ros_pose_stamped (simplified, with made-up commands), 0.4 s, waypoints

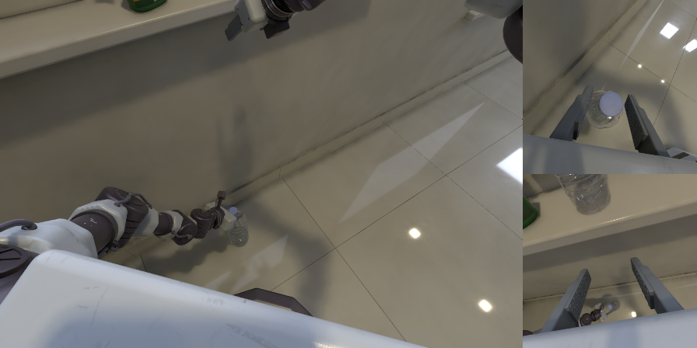R 645 177 942, 50 56 -66, 74 -67 -1, 68. L 503 214 317, 62 -26 -74, -40 -92 0, 53. Camera 123 18 1222, 53 13 -84, 23 -97 0
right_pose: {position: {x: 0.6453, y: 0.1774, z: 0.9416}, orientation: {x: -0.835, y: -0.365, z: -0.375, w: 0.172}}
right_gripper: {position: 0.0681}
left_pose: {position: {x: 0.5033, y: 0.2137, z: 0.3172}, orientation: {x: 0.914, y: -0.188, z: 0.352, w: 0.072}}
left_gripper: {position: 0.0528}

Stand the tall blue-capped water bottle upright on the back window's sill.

right_pose: {position: {x: 0.6450, y: 0.1778, z: 0.9414}, orientation: {x: -0.835, y: -0.365, z: -0.375, w: 0.172}}
left_pose: {position: {x: 0.5052, y: 0.2123, z: 0.3130}, orientation: {x: 0.914, y: -0.189, z: 0.351, w: 0.072}}
left_gripper: {position: 0.0267}
